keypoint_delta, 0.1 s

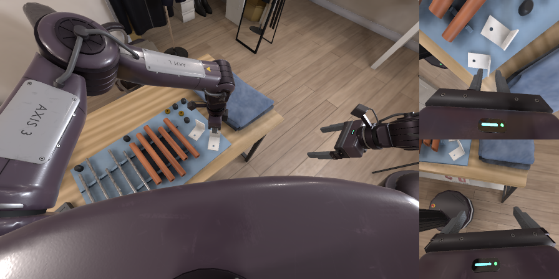R 374 497 236, -40 87 30, 60 0 80, 110. L 22 590 350, 0 100 0, 11 0 99, 28. Base. Head -8 64. Camera 690, 0 90 44, 100 0 0

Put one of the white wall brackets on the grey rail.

L501519499501501501498501501 B500500500
